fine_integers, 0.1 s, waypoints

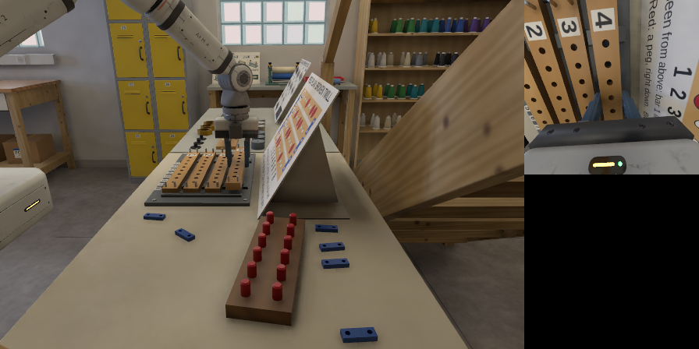R 553 403 43, 0 0 -100, 100 -1 0, 36. Camera 636 -512 348, -2 94 -35, 100 2 -1
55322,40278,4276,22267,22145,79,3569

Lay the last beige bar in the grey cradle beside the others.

55263,40280,3662,22340,22076,112,26
